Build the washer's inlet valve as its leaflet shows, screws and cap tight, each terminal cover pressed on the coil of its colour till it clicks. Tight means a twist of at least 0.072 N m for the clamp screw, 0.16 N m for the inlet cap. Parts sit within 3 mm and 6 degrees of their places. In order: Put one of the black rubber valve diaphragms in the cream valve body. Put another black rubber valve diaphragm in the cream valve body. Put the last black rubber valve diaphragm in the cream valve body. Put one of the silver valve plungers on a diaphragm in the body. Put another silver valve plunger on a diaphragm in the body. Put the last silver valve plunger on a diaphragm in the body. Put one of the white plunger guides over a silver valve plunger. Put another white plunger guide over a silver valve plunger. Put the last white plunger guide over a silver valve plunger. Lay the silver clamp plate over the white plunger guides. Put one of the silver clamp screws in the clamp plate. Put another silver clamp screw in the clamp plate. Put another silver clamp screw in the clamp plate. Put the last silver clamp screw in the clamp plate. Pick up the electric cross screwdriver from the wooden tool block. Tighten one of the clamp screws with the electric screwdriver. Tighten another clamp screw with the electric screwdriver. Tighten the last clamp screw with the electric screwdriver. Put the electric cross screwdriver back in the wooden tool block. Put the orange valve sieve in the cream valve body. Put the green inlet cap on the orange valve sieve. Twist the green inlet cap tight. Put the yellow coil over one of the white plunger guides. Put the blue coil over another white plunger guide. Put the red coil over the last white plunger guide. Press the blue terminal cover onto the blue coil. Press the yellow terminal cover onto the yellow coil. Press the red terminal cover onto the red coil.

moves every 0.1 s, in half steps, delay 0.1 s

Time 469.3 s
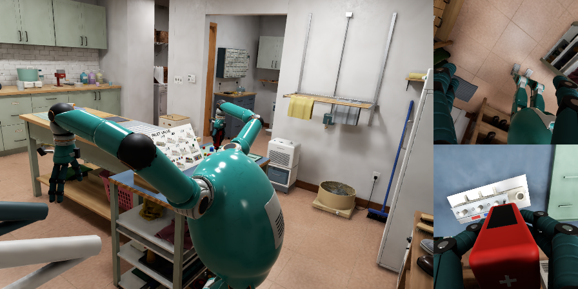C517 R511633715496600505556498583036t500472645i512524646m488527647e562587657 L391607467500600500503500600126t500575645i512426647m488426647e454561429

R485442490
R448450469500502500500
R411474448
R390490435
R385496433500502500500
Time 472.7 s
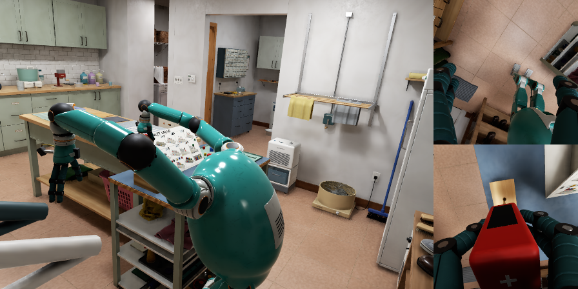C517 R407632652498600504564498577036t500472645i512524646m488527647e480595651 L390607467500600500503500600126t500575645i512426647m488426647e454561429

R499518504
R498516499
R501516498
R502516501
R500514500
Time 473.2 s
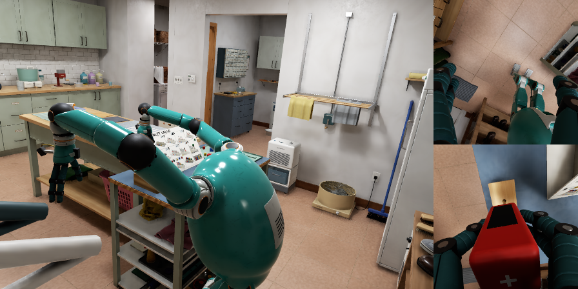C517 R407636652498600504564498577036t500472645i512524646m488527647e481597652 L390607467500600500503500600126t500575645i512426647m488426647e454561429

R500510500
R500506500
hold
hold
hold
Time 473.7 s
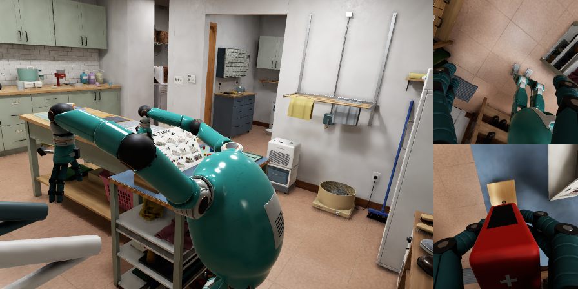C517 R407639652498600504564498577036t500472645i512524646m488527647e481598653 L390607467500600500503500600126t500575645i512426647m488426647e454561429

R500512500
R500526500
R500536500
R500536500
R502534501
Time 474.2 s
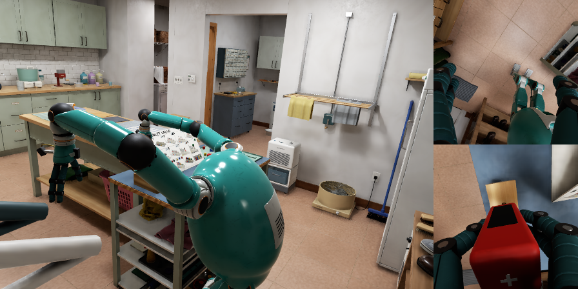C517 R407645652498600504564498577036t500472645i512524646m488527647e482601654 L390607467500600500503500600126t500575645i512426647m488426647e454561429

R502526501
R500518500
R500510500
hold
hold
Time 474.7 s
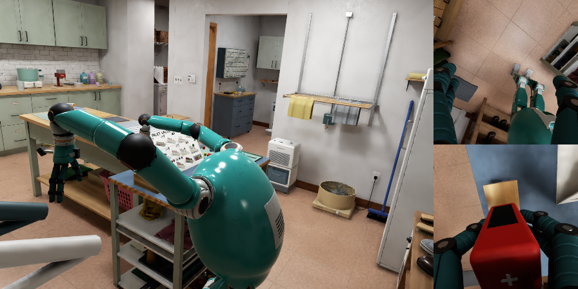C517 R407651652498600504564499577036t500473645i512524646m488527647e482604655 L390607467500600500503500600126t500575645i512426647m488426647e454561429

hold
R500500500
R500504500
R500506500
R500504500
R500504500
R502506501
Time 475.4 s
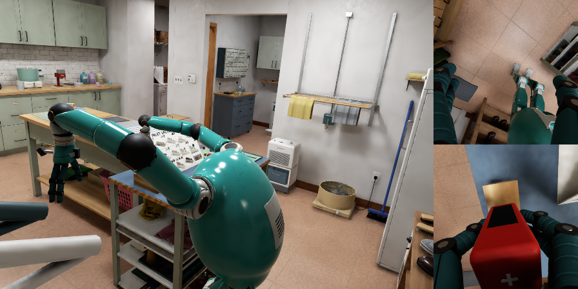C517 R407652652498600504564499577036t500473645i512525646m488527647e482605655 L390607467500600500503500600126t500575645i512426647m488426647e454561429

R500498500
hold
hold
hold
hold
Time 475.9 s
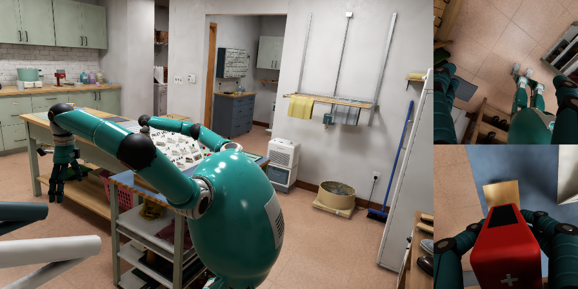C517 R407652652498600504564498577036t500473645i512525646m488527647e482605655 L390607467500600500503500600126t500575645i512426647m488426647e454561429

hold
R502500501t500520493i500486496m500484495
Rt500507498i500495499m500494499
Rt500499500i500501500m500501500
Rt500498500i500502500m500502500
Rt500498500i500503500m500503500
Rt500497500i500504500m500504500
Rt500488500i500512500m500511499
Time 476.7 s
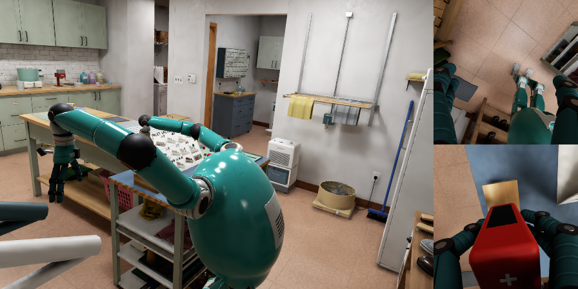C517 R407652652498600504564498577042t500469645i512527646m488530647e482605655 L390607467500600500503500600126t500575645i512426647m488426647e454561429

Rt500481500i500519500m500517499
Rt500485500
Rt500493500i500510500
Rt500498500
hold
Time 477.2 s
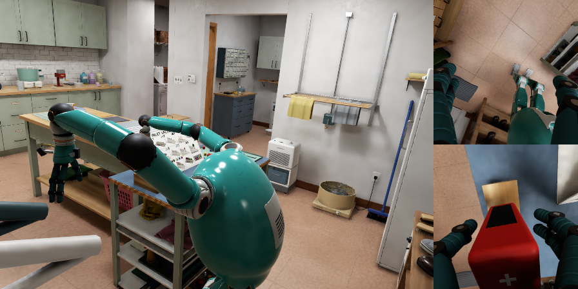C517 R407652652498600504564498577078t500452646i512547647m488547646e482605655 L390607467500600500503500600126t500575645i512426647m488426647e454561429

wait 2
R500476500
R500450500
R499424497
R499410497
R500404500
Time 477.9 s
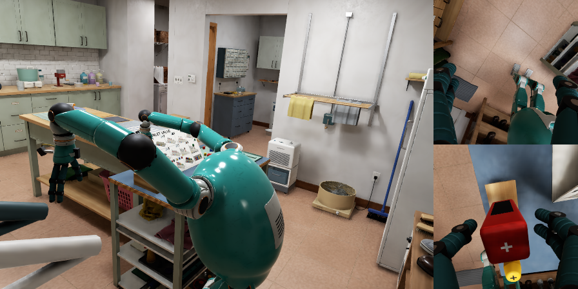C517 R407643652498600504564498577078t500451646i512547647m488547646e481601654 L391607467500600500503500600126t500575645i512426647m488426647e454561429

R500412500
R501444498
hold
hold
hold
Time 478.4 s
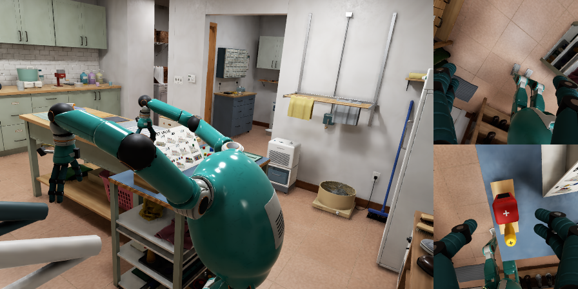C517 R407625652498600504564498577078t500451646i512547647m488547646e479593649 L390607467500600500503500600126t500575645i512426647m488426647e454561429

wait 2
E509501
E532506
E563512
E586517
E589517
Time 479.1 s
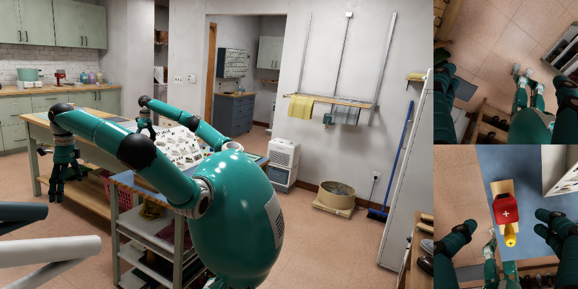C517 R407625652498600504564498577078t500451646i512547647m488547646e479593649 L390607467500600500503500600126t500575645i512426647m488426647e454561429

E569513
hold
hold
hold
hold
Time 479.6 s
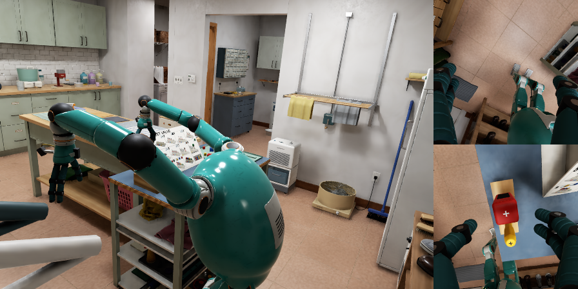C517 R407625652498600504564498577078t500451646i512547647m488547646e479593649 L390607467500600500503500600126t500575645i512426647m488426647e454561429

hold
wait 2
R499500501497454497500t500509500i500492500m500491500
R499500501493416495500t500513500i500488500m500487500e490492493
R500500500493438495500i500488500m500488500
R500498500499478499500t500511500i500488500m500488500
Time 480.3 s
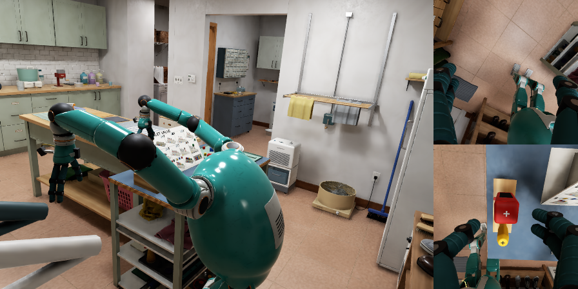C517 R407626652499600501538499593065t500459646i512541647m488541646e478593649 L391607467500600500503500600126t500575645i512426647m488426647e454561429

R500502500500496500500t500512500i500488500m500488500
Rt500505500i500496500m500496500
Rt500508498i500494499m500494499
Rt500505500i500496500m500496500
Rt500507498i500495499m500495499 B499498500
